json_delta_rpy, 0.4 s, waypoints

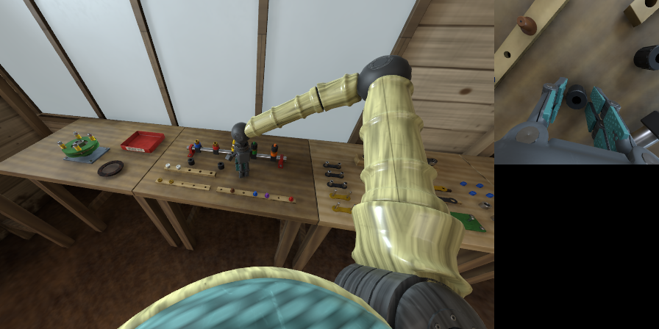R 719 -247 29, 0 0 -100, 100 -4 0, 44. Head -22 43. Camera 127 -32 665, 67 -28 -69, -38 -93 0

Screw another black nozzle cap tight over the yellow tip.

{"arm": {"position": {"x": 0.4, "y": 0.2, "z": 0.3}, "grip": 0.20}}
